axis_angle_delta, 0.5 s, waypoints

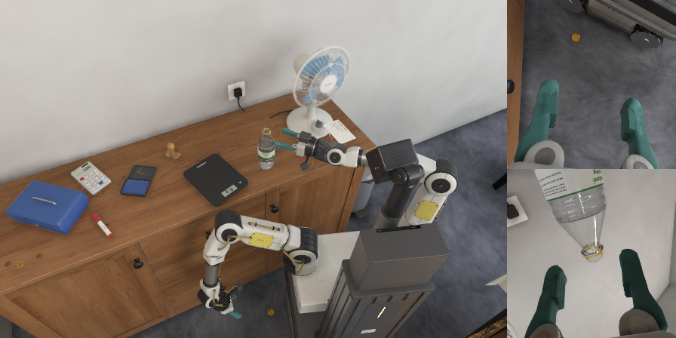R 340 217 969, 51 86 0, -86 51 -1, 56. L -1 436 383, 9 -46 -88, -98 -18 -1, 64. Camera -539 383 1839, 65 -5 -76, -10 -99 -2

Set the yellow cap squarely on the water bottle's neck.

right position: 0.0 0.0 -0.1; rotation: 0.94 -0.34 0.10 0.1
left position: 0.9 -3.5 -11.5; rotation: 0.33 -0.33 -0.89 32.9
